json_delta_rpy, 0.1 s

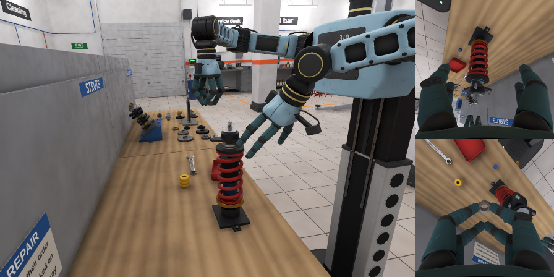R 526 -71 1136, 0 1 -100, -65 76 0, 13, tips 18 -15 130, 19 14 130, -19 4 127, -19 -6 127. L 443 166 1065, 26 -46 -85, 87 49 0, 112, tips 19 66 131, 19 -66 131, -19 -66 131, -19 66 131. Base. Camera 696 688 1264, -20 -93 -31, -97 22 -3

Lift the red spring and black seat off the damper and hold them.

{"right": {"position": {"x": -1.1, "y": -11.9, "z": -19.9}, "rotation": {"roll": 0.2, "pitch": -0.3, "yaw": 0.6}, "grip": 0.00}, "left": {"position": {"x": 3.6, "y": -14.7, "z": -12.1}}}
